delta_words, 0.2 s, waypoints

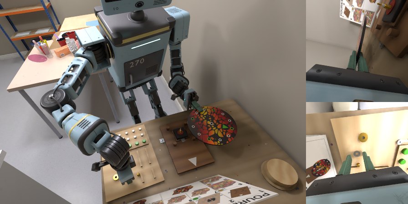R -154 649 255, 0 100 0, -43 0 90, 34. L 191 602 544, 38 0 -92, -1 100 0, 7. Base. Camera 685, -5 69 72, 100 8 0

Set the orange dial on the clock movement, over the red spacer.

R right 0 L left 51 away 1 tipnear 1 cw 3 open 1 B500500500
